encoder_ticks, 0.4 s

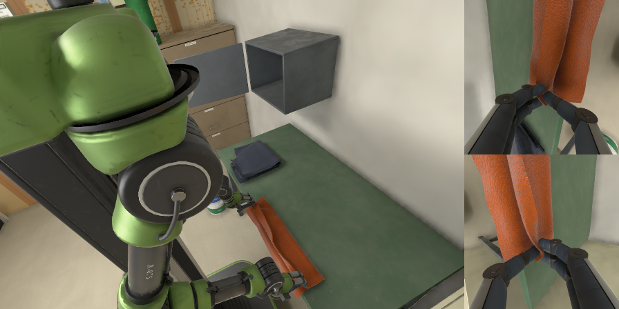R joints -1 -35 99 0 -56 2, 307 -219 51, 74 0 -67, 67 0 74, 0, tips 0 -11 143, 12 3 146, -12 2 146. L joints -17 -35 99 -3 -56 18, 301 190 53, 74 0 -67, -67 0 -74, 0, tips 0 10 144, 12 -3 146, -12 -3 147. Torso joints 824. Base. Camera 110 -459 935, 18 76 -63, 91 -36 -18
2032,1653,3172,2044,1409,2067,0,0,-11,143,12,3,146,-12,2,146,1854,1649,3178,2014,1405,2258,0,0,10,144,12,-3,146,-12,-3,147,824,0,0,2048

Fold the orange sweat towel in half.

2036,1656,3169,2045,1410,2063,0,0,10,133,12,-15,136,-12,-17,136,1855,1651,3176,2014,1404,2258,0,0,-15,131,12,16,136,-12,17,135,824,0,0,2048
